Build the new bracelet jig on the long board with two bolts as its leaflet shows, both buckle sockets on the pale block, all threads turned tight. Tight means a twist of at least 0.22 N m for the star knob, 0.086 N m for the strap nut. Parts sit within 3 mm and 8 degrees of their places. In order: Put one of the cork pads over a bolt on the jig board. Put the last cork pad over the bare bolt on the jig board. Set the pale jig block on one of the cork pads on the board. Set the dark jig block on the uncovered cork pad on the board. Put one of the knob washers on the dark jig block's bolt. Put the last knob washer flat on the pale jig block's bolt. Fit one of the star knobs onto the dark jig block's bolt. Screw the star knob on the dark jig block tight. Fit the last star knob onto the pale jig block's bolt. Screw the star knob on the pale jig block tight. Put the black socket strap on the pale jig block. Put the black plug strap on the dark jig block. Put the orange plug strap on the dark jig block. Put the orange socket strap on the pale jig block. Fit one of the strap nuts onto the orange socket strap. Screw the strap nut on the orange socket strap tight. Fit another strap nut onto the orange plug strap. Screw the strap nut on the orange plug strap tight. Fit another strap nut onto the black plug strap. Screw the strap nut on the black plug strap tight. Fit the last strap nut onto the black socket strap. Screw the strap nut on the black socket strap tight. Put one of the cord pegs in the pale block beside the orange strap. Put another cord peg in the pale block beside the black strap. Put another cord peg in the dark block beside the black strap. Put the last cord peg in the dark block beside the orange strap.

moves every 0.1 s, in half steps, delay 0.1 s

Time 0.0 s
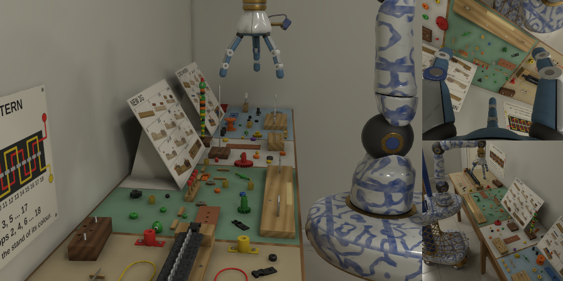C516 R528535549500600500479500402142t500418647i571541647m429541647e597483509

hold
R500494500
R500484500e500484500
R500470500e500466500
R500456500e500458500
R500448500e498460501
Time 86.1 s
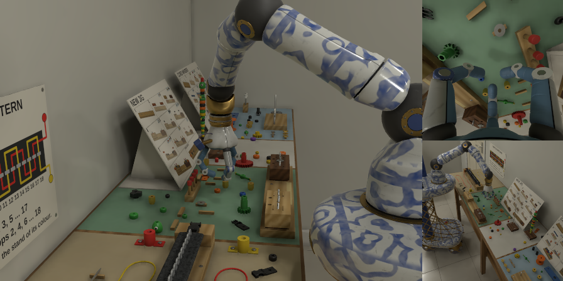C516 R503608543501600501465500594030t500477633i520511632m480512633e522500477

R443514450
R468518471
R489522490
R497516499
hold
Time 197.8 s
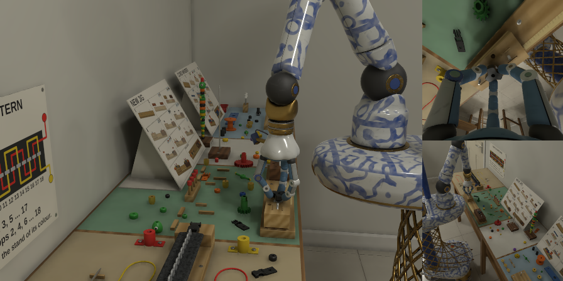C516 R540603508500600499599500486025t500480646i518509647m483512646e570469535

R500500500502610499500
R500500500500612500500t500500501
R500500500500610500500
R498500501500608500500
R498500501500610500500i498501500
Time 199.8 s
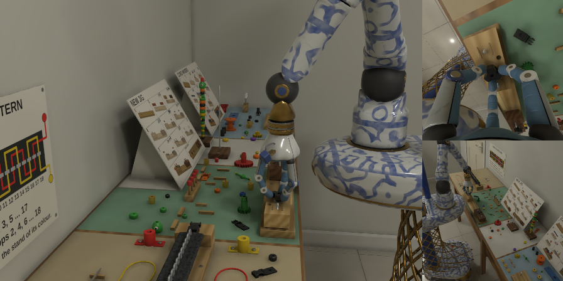C516 R540603508500600499469501595024t500479647i516511646m483510647e587474505

R500500500500610500500i500499500
R500500500500610500500t500502499i500499500e524524457
R501500502502610499500
R500500500502608499500i501500500m500499499
R498500501500602500500
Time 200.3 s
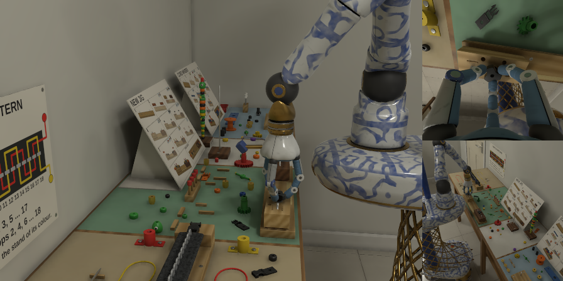C516 R540603508500600500568500573024t500480647i517510647m483511647e593480494

R499500503501564502500
hold
R500500500500502500500
Rm501498500
R500498500500496500500
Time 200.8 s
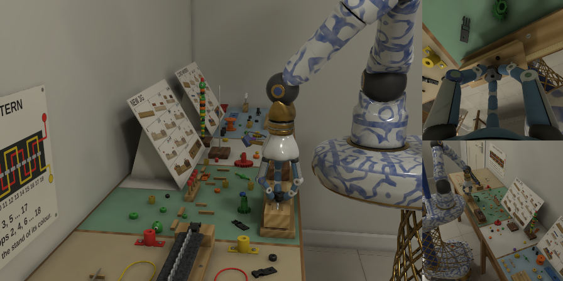C516 R540603508500600500591500542025t500480646i517510646m482511647e594482492

R500484500500484500500
R501474502500466500500m501497499
R501482502500434500500t500500501
R500494500500406500500m501500500
R497498499500394500500t500499500m500501500e484480532
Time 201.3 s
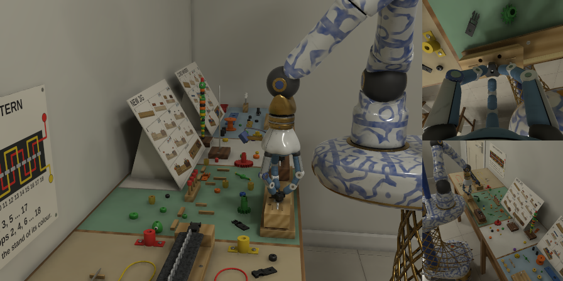C516 R540599509500600500568501573023t500481647i517510646m483508646e594476498

R500498500500392500500
R500498500500394500500
R500500500500394500500
R500500500500392500500
R500498500500394500500
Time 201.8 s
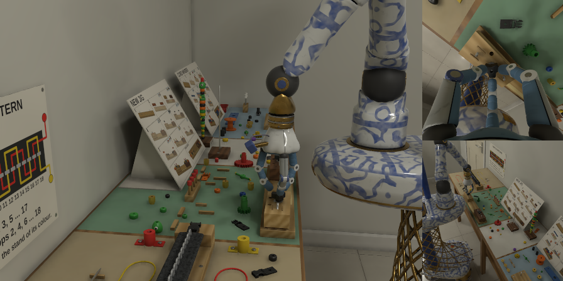C516 R540599508500600500471500596024t500480646i517510646m483509646e589471508

R500498500500392500500
R500500500500392500500
R500500500500394500500e486492522
R501500502500394500500
R500500500500392500500
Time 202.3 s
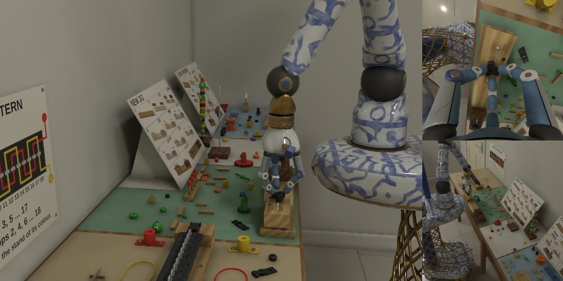C516 R540599508500600500403500523024t500480646i517510646m483509646e585469516

R500500500500392500500
R500498500500394500500
R500498500500394500500
R500500500502392499500
R500500500502392499500
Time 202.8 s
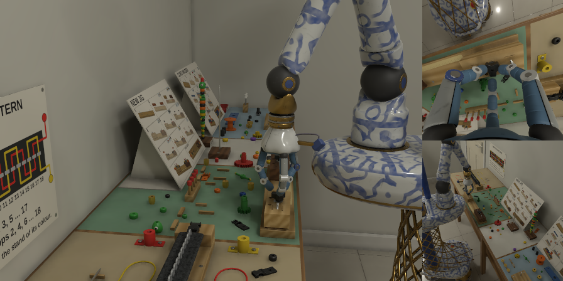C516 R540599509500600500431499428024t500480646i517510646m483509646e580467523

R500500500500394500500e491498518
R500500500500394500500
R500500500500394500500
R500498500500394500500
R501498502500392500500
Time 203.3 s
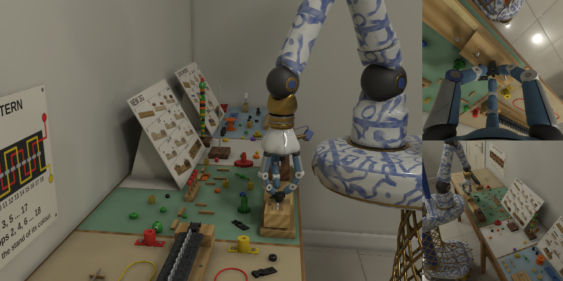C516 R539599508500600500528500404024t500480646i517510646m483509646e577467529

R502500499500392500500
R500500500500394500500
R500500500500394500500e491502518
R500500500500392500500
R500500500500394500500
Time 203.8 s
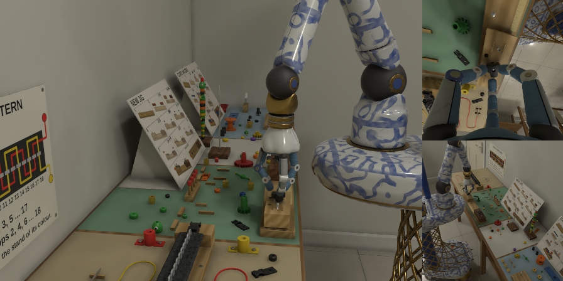C516 R540599508500600500597500475024t500480646i517510646m483509646e574468535

R500500500498394501500
R500502500498398501500
R500514500500438500500
R500524500500488500500
R500518500500544500500
